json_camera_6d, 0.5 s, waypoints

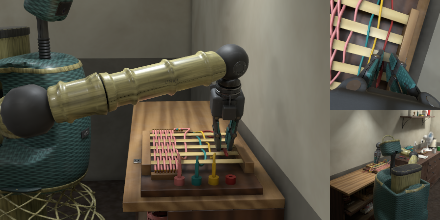R 159 82 1123, 0 86 51, 100 -1 2, 18. Base. Camera 432, 0 -97 -26
{"arm": {"position": [0.159, 0.082, 1.123], "rotation": [-0.020, -0.506, 0.863, 1.000, -0.006, 0.020], "gripper": 0.018}, "base": [0.000, 0.000, 0.000]}

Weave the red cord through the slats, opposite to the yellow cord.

{"arm": {"position": [0.159, 0.082, 1.122], "rotation": [-0.020, -0.506, 0.862, 1.000, -0.006, 0.020], "gripper": 0.000}, "base": [0.000, 0.000, 0.000]}
